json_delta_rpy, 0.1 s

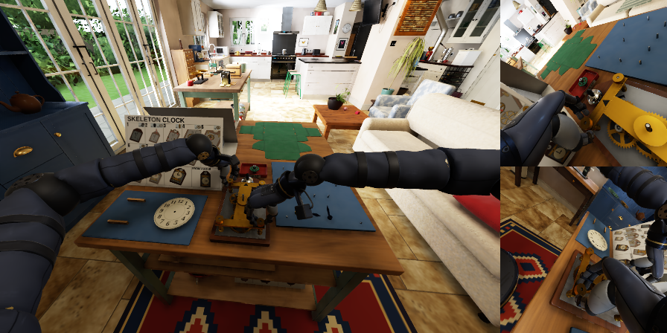R 438 -7 84, 1 0 -100, 10 99 0, 16, tips 14 31 124, 23 62 125, 6 61 125, -10 41 58, -21 40 53. L 612 114 84, -1 0 -100, -91 41 1, 29, tips 15 -25 124, 24 -69 125, 7 -68 125, -10 -40 64, -22 -40 58. Base. Camera 137 5 509, 80 5 -60, 6 -100 0

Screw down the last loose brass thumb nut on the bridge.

{"right": {"rotation": {"roll": 0.0, "pitch": -0.1, "yaw": -6.5}, "grip": 0.01, "thumb": {"thumb_x": 0.1, "thumb_y": 1.0, "thumb_z": -0.1}, "ring": {"ring_x": -0.4, "ring_y": 0.8, "ring_z": -1.6}, "little": {"little_x": -0.2, "little_y": 0.6, "little_z": -1.1}}, "left": {"rotation": {"roll": -0.1, "pitch": 0.0, "yaw": 6.7}}}
